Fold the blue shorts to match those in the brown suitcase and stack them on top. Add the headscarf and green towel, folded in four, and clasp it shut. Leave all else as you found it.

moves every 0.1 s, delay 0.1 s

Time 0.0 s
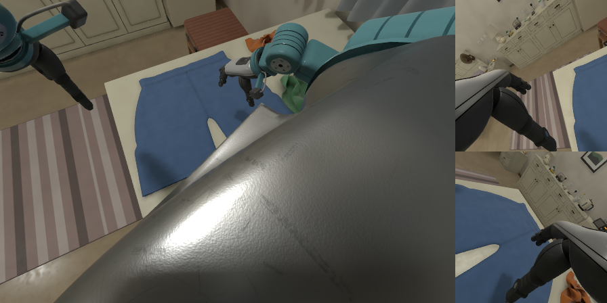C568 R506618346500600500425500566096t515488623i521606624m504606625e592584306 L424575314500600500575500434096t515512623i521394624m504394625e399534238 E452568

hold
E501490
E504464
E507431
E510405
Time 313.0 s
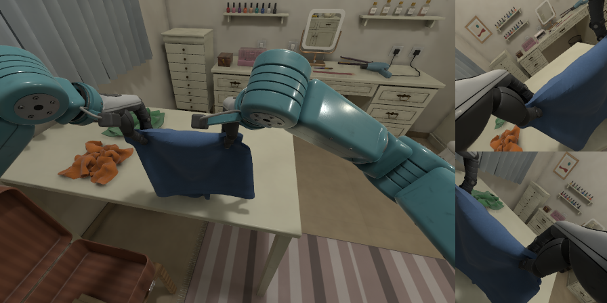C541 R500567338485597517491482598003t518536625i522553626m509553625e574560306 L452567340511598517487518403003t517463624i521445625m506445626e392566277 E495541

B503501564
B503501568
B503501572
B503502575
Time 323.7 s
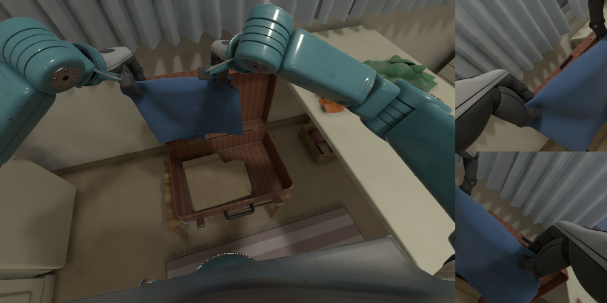C558 R494583354482597517473479594002t519536625i521553626m509553625e578566310 L446583348507597522504521402003t515463624i521445625m506444626e393572269 E490558

R504526516501497501500 L505526510502497500500
R504525516502497500500 L505526509502497500500
R505526515501497500500 L504525510502496500500
R504526515501497501500 L504525511501496500500
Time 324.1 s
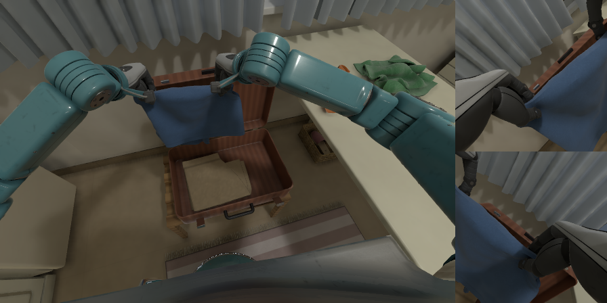C558 R495593360481597518470477592002t519536625i521553626m509552625e580569308 L448593352506597524508523403003t515463624i521445625m506444626e396576269 E490558

R503526516501497501500 L503527511501497500500
R502526515501497500500 L502526511501498500500e507508499
R501526515501498500500 L502527511501498500500e507507500
R501527515501498500500 L502526512501498500500
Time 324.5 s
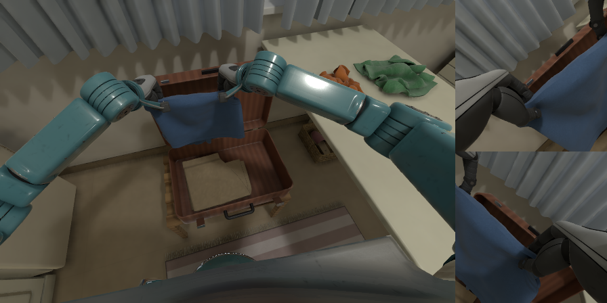C558 R497606368480596518466476591002t519536625i521554626m509552625e581573305 L449606357505597525513524404003t515463624i521445625m506444626e401582269 E490558

R501527515501498500500 L502527511501498500500
R502526515501498501500 L502526511501498500500
R502527514501498501500 L502527511501498500500
R501527515501498500500e493503500 L502526512501498500500
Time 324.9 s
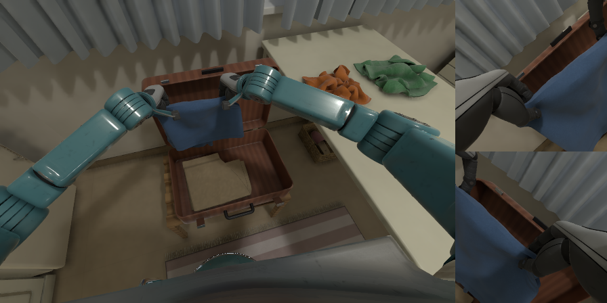C558 R497616374479596518463475590002t520536625i521554626m509552625e579576305 L450616362504596526515525404003t515463624i521445625m506444626e405585269 E490558

R501526515501498500500 L502526512501498500500
R501525515501498500500 L502526511501498500500
R502526515501498500500 L502527511501498501500
R502527515501498500500 L502526512501498501500
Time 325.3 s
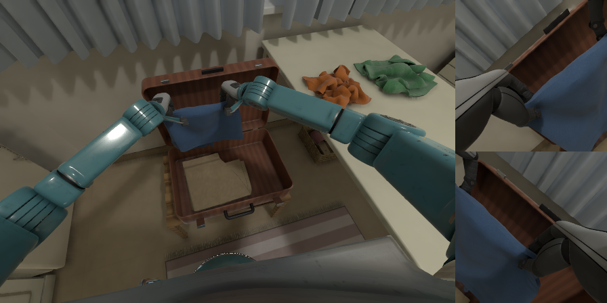C558 R497628380478596519461474588002t520536625i521554626m509552625e575578305 L451628367503596527518526405003t515463624i521445625m506444626e411588270 E490558

R502527514501498501500 L502526511501498500500
R501528511 L501528509
R501529508 L501530506501499500500e514503503
R500530505 L500530505
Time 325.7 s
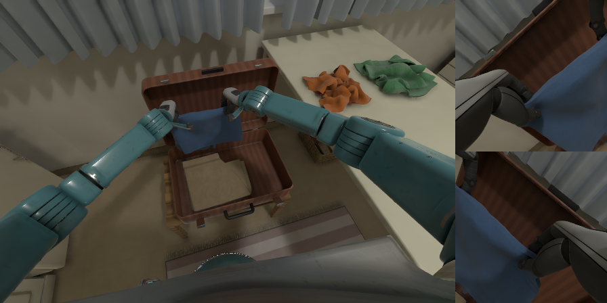C558 R498642386477596519459473587002t520536625i521554626m509552625e565580305 L452642372502596528520527406003t515463624i521445625m506444626e420590272 E490558

R500528504 L500527504
R500518502 L500517502
hold
hold
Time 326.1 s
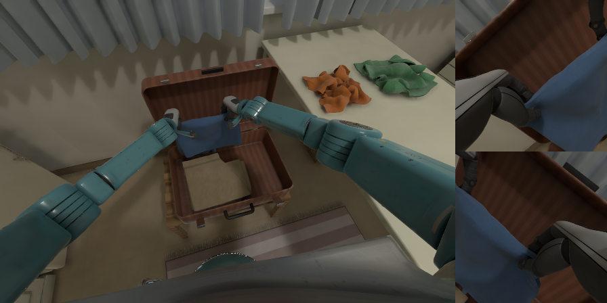C558 R498650387477595519459473587002t520536625i521554626m509552625e559581304 L452650373502596528520527406003t515463624i521445625m506444626e424591272 E490558

hold
hold
hold
hold
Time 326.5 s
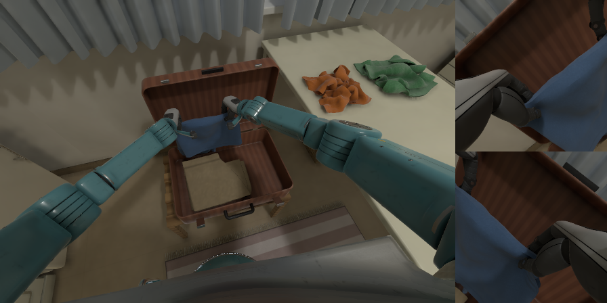C558 R498650387477595519459473587002t520536625i521554626m509552625e559581304 L452649373502596528520527406003t515463624i521445625m506444626e424591272 E490558

hold
R501499499
hold
hold
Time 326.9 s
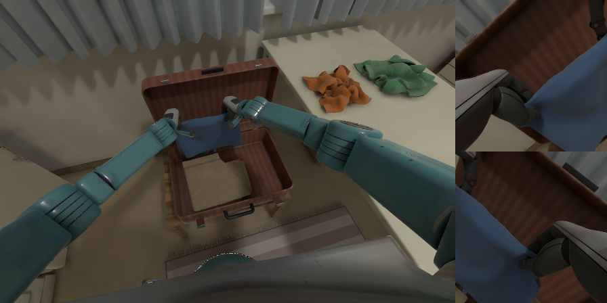C558 R498649387477595519459473587002t520536625i521554626m509552625e559581304 L452649373502596528520527406003t515463624i521445625m506444626e424591272 E490558

hold
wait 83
R500504500e499506499 L500504500e506509496
R500512500e499521495 L501511500e516526490
R500518500e500535492 L500518499499500500500e522538487
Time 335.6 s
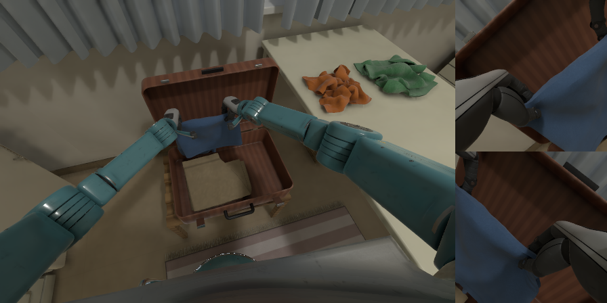C558 R498650386477595519459473587002t520536625i521554626m509552625e559581304 L452650373502596528520527406003t515463624i521445625m506444626e425592272 E490558

R500517500e500538491 L499518500e523538487
R500509501e497530491 L499510500e523528489
Re495516492 L499501500e520514492
R501498500
